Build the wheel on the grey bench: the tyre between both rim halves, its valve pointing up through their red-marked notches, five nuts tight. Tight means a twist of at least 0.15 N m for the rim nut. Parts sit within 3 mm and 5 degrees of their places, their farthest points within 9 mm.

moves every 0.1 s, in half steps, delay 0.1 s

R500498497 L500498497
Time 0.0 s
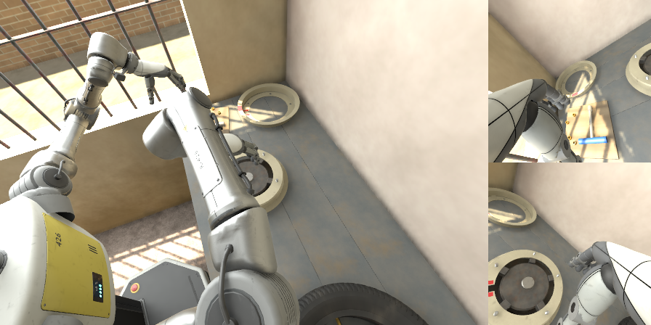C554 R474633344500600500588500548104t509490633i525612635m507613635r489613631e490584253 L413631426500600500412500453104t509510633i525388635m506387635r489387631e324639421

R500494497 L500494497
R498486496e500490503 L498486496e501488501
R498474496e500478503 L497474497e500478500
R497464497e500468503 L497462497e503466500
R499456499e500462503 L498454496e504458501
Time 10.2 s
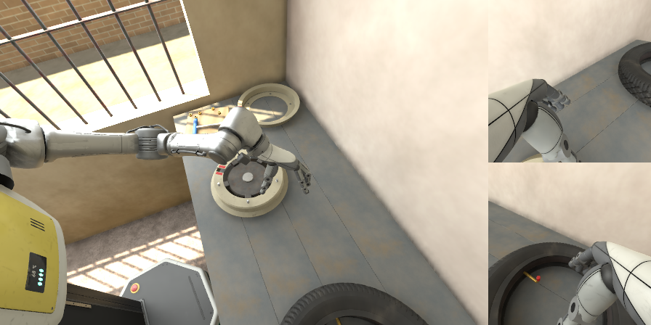C554 R536654222482594530589503545104t509490633i525612635m506613635r489613631e448644170 L510654327498594466400496496104t509510633i525388635m506387635r489387631e408639372

L501500482
hold
hold
hold
hold
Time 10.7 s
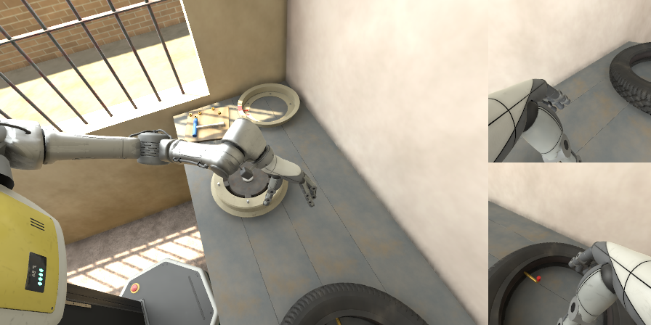C554 R536654222482594530589503545104t509490633i525612635m506613635r489613631e448644170 L511655324498594466400497497104t509510633i525388635m506387635r489387631e409639370

hold
L496496502
L493496502
hold
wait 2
B500500495
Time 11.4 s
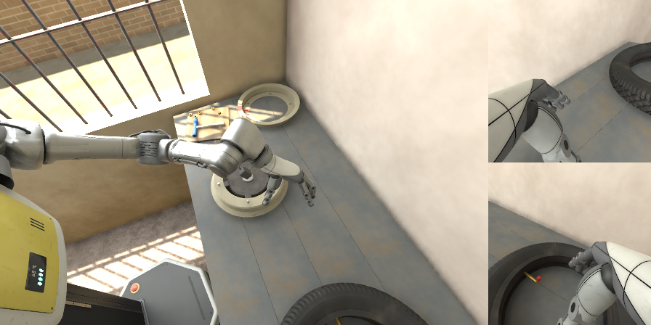C554 R536654222482594530589503545104t509490633i525612635m506613635r489613631e448644170 L510654325498594466400497497104t509510633i525388635m506387635r489387631e408639371

B499500482
B498500464
L497496497 B498500450
B498500442
B497499441
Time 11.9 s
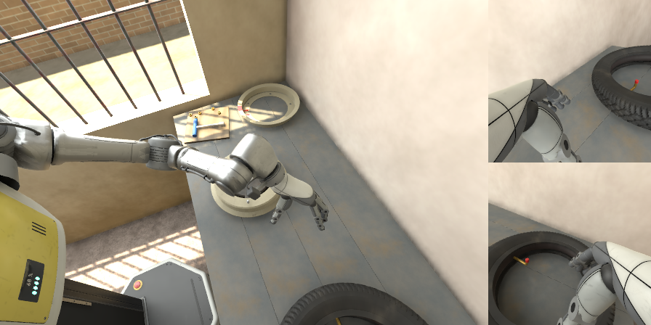C554 R527654196487594532595503532104t509490633i525612635m506613635r489613631e432644157 L516654301494594466401497511104t509510633i525388635m506387635r489387631e422639362

B497499448
B498500461
B499500478
hold
hold
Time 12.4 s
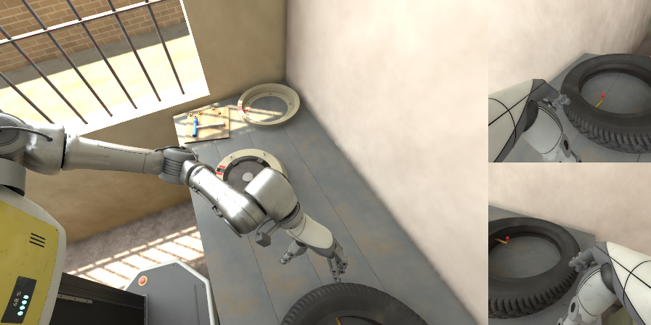C554 R517654176491594533598503520104t509490633i525612635m506613635r489613631e418644149 L519654282489594467403497523104t509510633i525388635m506387635r489387631e432639352

hold
hold
R499498499 L499498499
R511506500500506500500 L511508502500494500500
R528516496500512500500 L530518503500488500500
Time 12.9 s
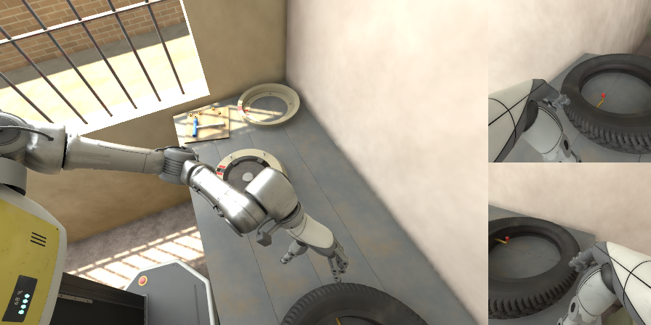C554 R518655176491594534598503518104t509490633i525612635m506613635r489613631e419645149 L520655282490594467402497522104t509510633i525388635m506387635r489387631e433639352

R548530492500520500500 L548530501500480500500e519482488
R562540489499526499500 L562540500500474500500e528468493
R569544487499530499500 L571544503500472497500e532468480
R567546489499530499500 L568544503500472497500e525480458
R551550492499522499500 L551550501500478497500e515496451
